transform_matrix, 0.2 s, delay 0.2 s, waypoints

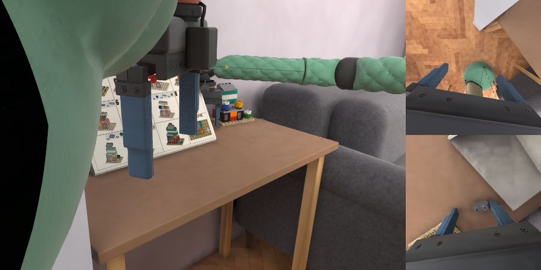R 907 -215 759, -8 6 -99, 63 77 0, 73. L 406 433 995, 0 0 -100, 41 -91 0, 110. Base. Camera 177 645 1113, 62 -71 -34, -75 -66 3
right matrix: -0.770 0.633 -0.079 0.907 0.630 0.774 0.065 -0.215 0.102 0.000 -0.995 0.759; gripper: 0.073
left matrix: 0.914 0.406 -0.002 0.406 0.406 -0.914 -0.004 0.433 -0.004 0.003 -1.000 0.995; gripper: 0.110
base: 0.000 0.000 0.000

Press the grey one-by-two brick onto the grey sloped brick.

right matrix: -0.770 0.634 -0.077 0.907 0.630 0.774 0.065 -0.215 0.101 0.001 -0.995 0.760
left matrix: 0.915 0.402 -0.004 0.406 0.402 -0.915 -0.003 0.434 -0.005 0.001 -1.000 0.995
base: 0.000 0.000 0.001
